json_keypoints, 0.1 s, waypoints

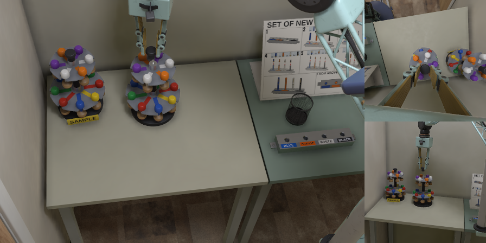R 658 642 1124, -1 1 -100, 29 96 0, 34. Camera -424 761 2296, 55 -12 -82, -15 -99 5
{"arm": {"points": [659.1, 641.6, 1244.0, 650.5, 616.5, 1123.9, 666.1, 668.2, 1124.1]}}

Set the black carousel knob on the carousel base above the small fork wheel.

{"arm": {"points": [660.6, 639.1, 1245.0, 653.1, 615.2, 1125.0, 667.3, 662.7, 1124.9]}}
